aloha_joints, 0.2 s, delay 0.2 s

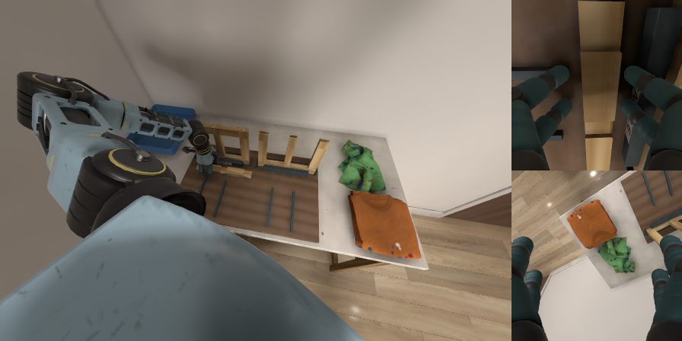R joints 163 17 -137 67 -25 109 122, 413 -157 615, 0 0 -100, 0 100 0, 112, tips 19 -66 131, 19 66 131, -19 66 131, -19 -66 131. L joints 41 95 -84 108 75 -46 -130, 308 480 34, 5 3 -100, 86 50 6, 49, tips 19 32 130, 19 -33 131, -19 -33 131, -19 32 131. Torso joints 772. Base. Head 41 56. Camera 107 48 660, 42 36 -83, 65 -76 0
[0.722, 1.666, -1.470, 1.889, 1.316, -0.804, -2.274, 0.44, 0.019, 0.032, 0.130, 0.019, -0.033, 0.131, -0.019, -0.033, 0.131, -0.019, 0.032, 0.131, 2.847, 0.289, -2.384, 1.175, -0.435, 1.910, 2.127, 1.00, 0.019, -0.066, 0.131, 0.019, 0.066, 0.131, -0.019, 0.066, 0.131, -0.019, -0.066, 0.131, 0.772, 0.000, 0.000, 0.000, 0.710, 0.979]

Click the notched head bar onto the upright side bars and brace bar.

[0.717, 1.652, -1.473, 1.875, 1.306, -0.795, -2.268, 0.45, 0.019, 0.033, 0.131, 0.019, -0.034, 0.131, -0.019, -0.034, 0.131, -0.019, 0.034, 0.131, 2.844, 0.286, -2.384, 1.170, -0.435, 1.911, 2.126, 1.00, 0.019, -0.066, 0.131, 0.019, 0.066, 0.131, -0.019, 0.066, 0.131, -0.019, -0.066, 0.131, 0.772, 0.000, 0.000, 0.000, 0.707, 0.978]
